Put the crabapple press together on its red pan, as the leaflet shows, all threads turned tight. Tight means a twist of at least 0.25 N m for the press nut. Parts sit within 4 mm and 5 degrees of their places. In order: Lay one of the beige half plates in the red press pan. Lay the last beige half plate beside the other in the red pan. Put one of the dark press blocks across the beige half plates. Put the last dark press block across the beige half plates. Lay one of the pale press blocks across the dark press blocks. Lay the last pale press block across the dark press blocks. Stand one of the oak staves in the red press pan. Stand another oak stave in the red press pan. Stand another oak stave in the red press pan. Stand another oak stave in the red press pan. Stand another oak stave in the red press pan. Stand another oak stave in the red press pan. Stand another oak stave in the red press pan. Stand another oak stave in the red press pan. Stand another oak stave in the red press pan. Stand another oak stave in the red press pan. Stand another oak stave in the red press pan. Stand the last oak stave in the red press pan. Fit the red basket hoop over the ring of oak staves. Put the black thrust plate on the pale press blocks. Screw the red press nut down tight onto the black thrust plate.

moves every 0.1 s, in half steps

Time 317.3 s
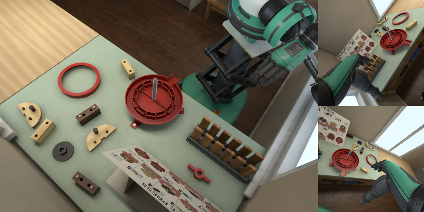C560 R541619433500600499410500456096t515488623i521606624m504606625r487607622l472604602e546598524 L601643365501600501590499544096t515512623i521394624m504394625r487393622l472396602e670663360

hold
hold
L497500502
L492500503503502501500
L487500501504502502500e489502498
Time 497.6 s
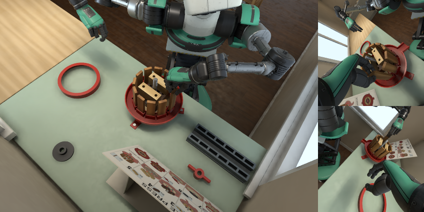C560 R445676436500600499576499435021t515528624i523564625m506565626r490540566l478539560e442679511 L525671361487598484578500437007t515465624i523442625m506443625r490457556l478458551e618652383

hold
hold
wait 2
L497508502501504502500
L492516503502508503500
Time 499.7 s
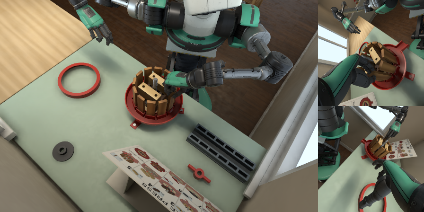C560 R445676436500600499576499435096t515475616i523620614m505615617r487583616l475562602e442679511 L524677361484598486575502434007t515465624i523442625m506443625r490457556l478458551e618656382

Rt501490492r500546490l491561484 Lt500485495i500507498m500508496
Rt501496496r501518491l499528481
Rt501498498l502508492
Rl502503496 L500506500
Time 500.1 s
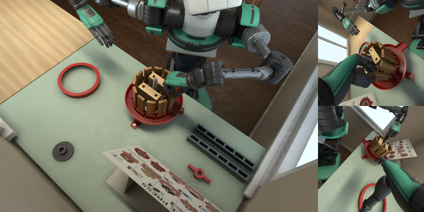C560 R445676436500600499576499435096t515464607i521630607m504630608r487630605l468624585e442679511 L524677361484598486575502434007t515465624i524443625m506443625r490457556l478458551e618656382

L500520500
L500522500t500492498i499503499m500504498
L502512499t500499500i499500500m500501500
Lt500501500i500499500m500499500
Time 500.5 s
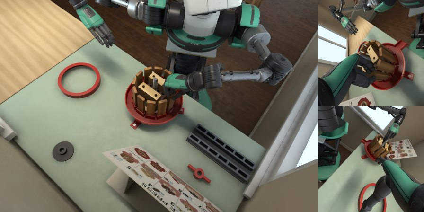C560 R445676436500600499576499435096t515464607i521630607m504630608r487631605l470623586e442679511 L524680361485598486575502434008t515466624i524442625m507443625r490457556l478458551e619658382

Lt500501500i500498500m500498500
Lt500502500i501498500m500498500
Lt500502500i500497500m500497500
Lt500505500i500495500m500494500r500500503l500501503
Lt500503500r500501504
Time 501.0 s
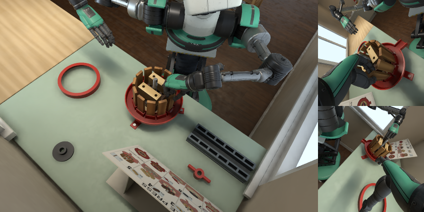C560 R445676436500600499576499435096t515464607i521630607m504630608r487631605l470623586e442679511 L524681361485598486575502434017t515469625i524438625m507438626r490457557l478458551e619658382

Lr500502507l501502506
Ll500501503
R491512489502498499500t500505505i500494505m500494505r500495505l502495506 L498488501r500500503l500500503
R473532472503496498500t500511509i500489509m500488509r500489509 L498470501r500500502l500500502
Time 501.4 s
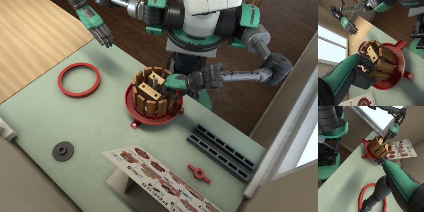C560 R444677435501600500577499436096t515465608i521629608m504629609r487630606l470622587e442679511 L524680361484598486575502434021t515471625i524435626m507435626r490459563l478460556e619657382

R455550455504494495500t500512508i500488509m500488509r500488509l501495505 L521464496501502497500r500500502e509480506
R442566439507494493500t501504504i500500499m500500499r500495504 L563472488502502496500e538486507
R437574431510492494500t500502501i500500499m500501498r500497502l500498502 L597482481506500494500r500500502l501500501e560498509
R436576429510490494500t500497498i500497502m500498502 L612492478509500492500e564504511
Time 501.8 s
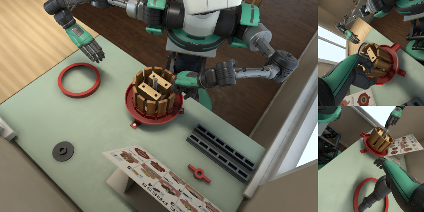C560 R432690423506600506580499440096t515474616i521621613m504622614r487619614l472615595e437675502 L536674359487598487575501434021t515471625i524435626m507435626r490459565l478460558e626655383

R437576431508490495500t500500499i500498502m500497503 L615500476510500489500e564510514
R437574435507492496500t500502501i500498502m500497503 L614504477510500489500l500501501e560508516
R452562450505494497500i500502499m499500500 L615506479510500489500e556510517
R475544471t500505502i500498501m500498501 L616506478510500489500e548506517
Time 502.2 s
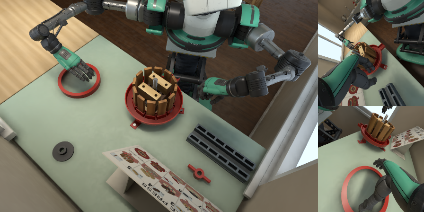C560 R420706410510599513583499444096t515476616i521619616m504618618r487618615l472615595e432672486 L561674355493600494575501434021t515471625i524435626m507435626r490459566l479461559e639657387

R491526489t500501501i500499501m500499501 L615508479510500489500e545508519
R497512499t500501501i500500501m500499500 L609508481508500490500e540506517
R497504499t500506503i500498501m500498501 L587506485505500492500
R499502498t500499500i501500500m500501500 L557504490
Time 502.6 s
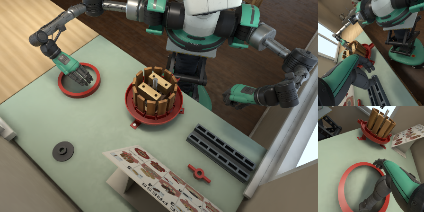C560 R419710409510599512583499445096t515479618i521618617m504617618r487618615l472615594e432672485 L584676351499600500575500434021t515471625i524435626m507435626r490459566l479461560e648658390

Ri500499501m500501500 L529502493
L515502498
hold
hold
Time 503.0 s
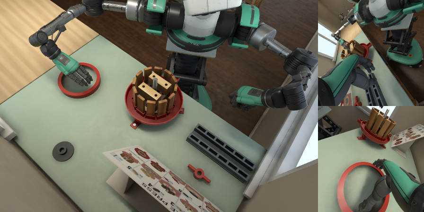C560 R418710409509599512583499445096t515477617i521617618m504618618r487618615l472615594e432671485 L588676350500600500575500434021t515471625i524435626m507435626r490459566l479461560e650659391

hold
hold
R499518503
R498538504501500502500
R498544504
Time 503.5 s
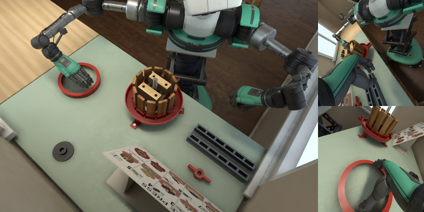C560 R418715409509599513583500445096t515477617i521617618m504618618r487618615l472615594e432672485 L588676350500600500575500434021t515471625i524435626m507435626r490459566l479461560e649659391

R499538503
R501528502
R500522500t497498498i500502498m500502498r500503498l500502498
R500512500t498492495i500508494m500508494r500508494l499507493
